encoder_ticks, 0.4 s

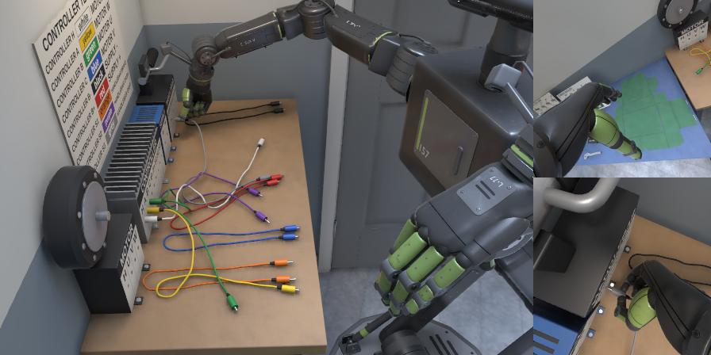R joints 107 73 -123 71 -89 61 -64, 515 -568 909, 47 41 -78, -20 -81 -55, 1, tips 17 35 106, 18 58 108, 7 45 63, -10 43 55, -22 42 51. L joints 23 119 18 118 116 -79 34, 328 333 1233, 0 0 -100, -100 0 0, 96, tips 15 12 123, 21 -106 124, 4 -106 125, -13 -107 122, -28 -104 102. Torso joints 402. Base. Camera 579 612 1634, -19 -76 -63, -96 26 -2
3269,2875,645,2861,1034,2739,1314,1,17,35,106,18,58,108,7,45,63,-10,43,55,-22,42,51,2311,3404,2253,3389,3372,1150,2430,96,15,12,123,21,-106,124,4,-106,125,-13,-107,122,-28,-104,102,402,0,0,2048

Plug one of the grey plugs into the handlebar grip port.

3268,2872,645,2856,1037,2738,1311,0,21,56,93,23,38,94,7,44,62,-11,43,56,-21,42,51,2310,3404,2253,3389,3372,1150,2430,96,15,12,123,21,-106,124,4,-106,125,-13,-107,122,-28,-104,102,402,0,0,2048
